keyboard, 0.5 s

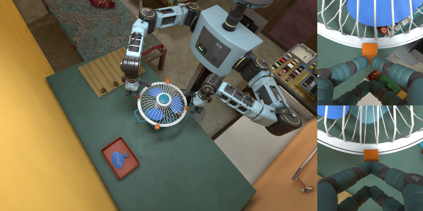R -53 731 422, 0 100 -2, -21 -2 -98, 0, tips 18 -3 129, 19 6 129, -19 4 130, -19 -5 130. L 274 734 353, -3 100 -3, 19 4 98, 2, tips 18 8 129, 19 -10 129, -19 -5 130, -19 4 130. Base. Camera 971, 10 89 43, 99 -11 0

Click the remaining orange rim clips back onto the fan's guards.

R> a1 r18 s2 z7 thumb 0 -46 24 index 0 55 38 middle 0 56 39 ring 0 -56 38 L> a2 r13 s1 x2
